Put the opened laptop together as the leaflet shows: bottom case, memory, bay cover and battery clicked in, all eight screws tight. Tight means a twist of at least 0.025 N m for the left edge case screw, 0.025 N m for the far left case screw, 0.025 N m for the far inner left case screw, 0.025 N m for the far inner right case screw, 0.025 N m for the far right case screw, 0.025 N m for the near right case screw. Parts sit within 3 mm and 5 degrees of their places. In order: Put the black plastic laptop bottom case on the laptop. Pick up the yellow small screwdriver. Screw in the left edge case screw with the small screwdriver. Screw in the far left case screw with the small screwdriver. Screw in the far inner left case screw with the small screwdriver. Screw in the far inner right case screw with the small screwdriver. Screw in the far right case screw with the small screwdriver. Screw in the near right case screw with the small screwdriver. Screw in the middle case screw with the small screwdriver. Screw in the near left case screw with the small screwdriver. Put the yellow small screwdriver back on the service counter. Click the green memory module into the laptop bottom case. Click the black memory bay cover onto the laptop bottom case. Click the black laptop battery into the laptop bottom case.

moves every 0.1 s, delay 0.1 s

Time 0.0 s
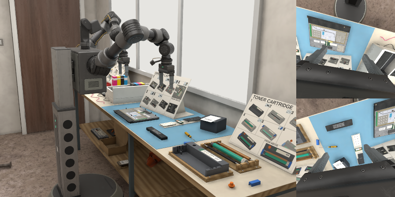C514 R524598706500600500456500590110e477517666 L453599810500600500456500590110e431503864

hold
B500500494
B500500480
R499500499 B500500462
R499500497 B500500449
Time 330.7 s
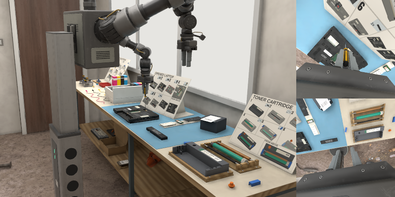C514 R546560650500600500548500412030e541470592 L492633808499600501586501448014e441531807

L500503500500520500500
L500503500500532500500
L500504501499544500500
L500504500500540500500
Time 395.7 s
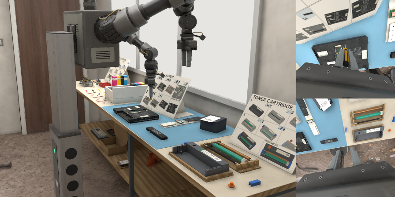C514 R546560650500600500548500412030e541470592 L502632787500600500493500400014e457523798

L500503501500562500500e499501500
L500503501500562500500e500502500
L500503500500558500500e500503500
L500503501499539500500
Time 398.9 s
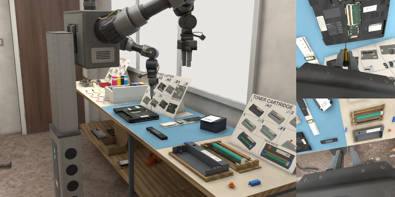C514 R546560650500600500548500412030e541470592 L504632787500600500483500598014e450540799

L500503500500489500500
L500503499500521500500e502494500
L500503498500545500500
L500503498500558500500
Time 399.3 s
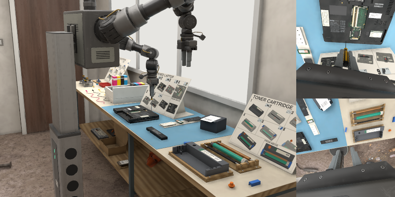C514 R546560650500600500548500412030e541470592 L504632787500600500480500598014e451539799

L499503498500562500500
L499503499499563500500
L499503499499562500500
L498503498500563500500
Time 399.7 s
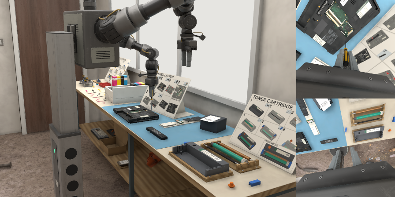C514 R546560650500600500548500412030e541470592 L504632786500600500560500580014e452535800

L499503498500563500500
L498503499500562500500
L498503500499562500500e506486499
L498503500499562500500
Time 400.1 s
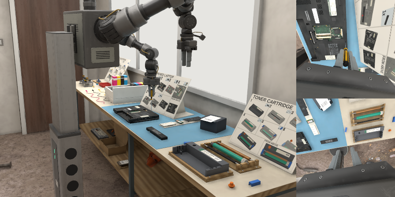C514 R546560650500600500548500412030e541470592 L503632786500600501600500507014e454530799

L498503500500563500500
L498503500500562500500
L498503500500562500500e504493498
L498503501500562500500
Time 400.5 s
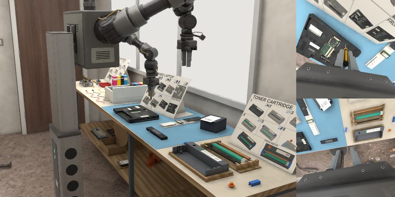C514 R546560650500600500548500412030e541470592 L503632786500600500570500429014e456524799

L498503501500562500500e501499500
L500503502499562501500e499503500
L500503502499563501500e499504500
L500503502499562500500e500501500
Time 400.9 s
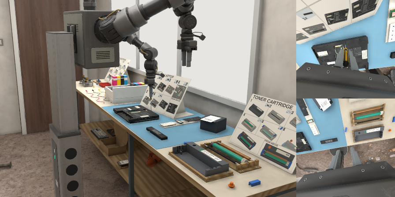C514 R546560650500600500548500412030e541470592 L502632787500600500493500400014e457523798

L500503501500563500500e501500499
L501503501500563500500e499504500
L501503501500559500500
L500503501499538500500e500501500
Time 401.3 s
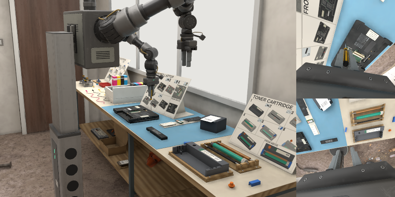C514 R546560650500600500548500412030e541470592 L503632787500600501420500440014e457523798

L500503499500517500500
L500503499500504500500
hold
hold
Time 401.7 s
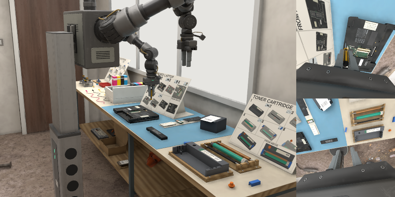C514 R546560650500600500548500412030e541470592 L503632788500600501408500460014e457522798

L499503500
hold
hold
L500501500
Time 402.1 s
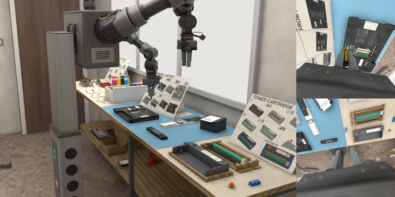C514 R546560650500600500548500412030e541470592 L503632788500600501408500460014e457523798

L500498500
L499497500499486500500
L499498499500463500500
L498500499500446500500
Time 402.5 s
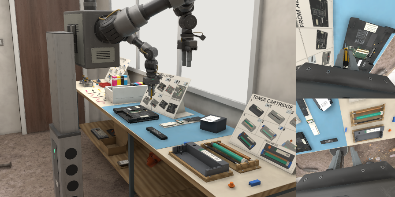C514 R546560650500600500548500412030e541470592 L503632788500600500415500448014e457522799

L498500499500440500500
L499500499500438500500
L500500498500439500500
L500500498500440500500
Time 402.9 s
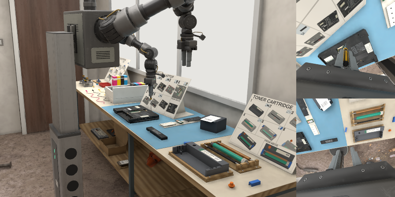C514 R546560650500600500548500412030e541470592 L502632787500600500482500402014e453528800

L500500498500440500500
L501500499500439500500
L501500499500438500500
L501500499500439500500
